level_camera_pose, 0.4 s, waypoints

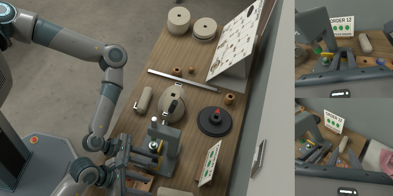R 0 1059 360, 70 71 6, 8 1 -100, 40. L 32 1154 498, 88 46 -8, -10 0 -100, 24. Camera 1990, 0 82 57, 100 0 0
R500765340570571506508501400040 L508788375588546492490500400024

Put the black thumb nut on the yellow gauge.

L509791375588547492490500400000
